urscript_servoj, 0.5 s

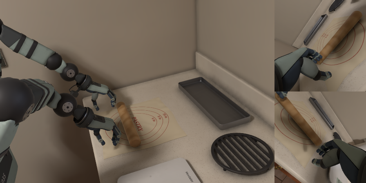R joints 139 -4 70 109 66 -5 21, 436 53 64, 0 0 -100, 100 1 0, 23, tips 12 22 105, 18 57 105, 3 57 105, -10 58 102. L joints 169 9 -14 130 -5 0 -17, 457 278 62, 3 -1 -100, -100 2 -3, 50, tips 13 -8 104, 17 -70 105, 4 -71 105, -11 -71 102. Torso joints 650. Base. Camera 437 -642 609, 15 86 -48, 96 -24 -13
servoj([2.4315, -0.0636, 1.2172, 1.8984, 1.1536, -0.0875, 0.3631]) # right
rq_move(183) # right
set_thumb([0.012, 0.022, 0.105]) # right
set_index([0.018, 0.057, 0.105]) # right
set_middle([0.003, 0.057, 0.105]) # right
set_ring([-0.010, 0.058, 0.102]) # right
servoj([2.9534, 0.1652, -0.2424, 2.2745, -0.0943, 0.0038, -0.2906]) # left
rq_move(96) # left
set_thumb([0.013, -0.008, 0.104]) # left
set_index([0.017, -0.070, 0.105]) # left
set_middle([0.004, -0.071, 0.105]) # left
set_ring([-0.011, -0.071, 0.102]) # left
set_torso([0.650])
set_base([0.000, 0.000, 0.0000])

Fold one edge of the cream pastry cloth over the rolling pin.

servoj([2.4182, -0.1055, 1.2189, 1.8747, 1.1530, -0.0814, 0.3835]) # right
set_index([0.018, 0.057, 0.106]) # right
set_middle([0.003, 0.057, 0.106]) # right
set_ring([-0.010, 0.057, 0.102]) # right
servoj([2.9632, 0.1237, -0.3981, 2.3099, -0.2163, -0.0105, -0.3531]) # left
rq_move(95) # left
set_thumb([0.013, -0.007, 0.104]) # left
set_base([0.000, 0.000, -0.0003])
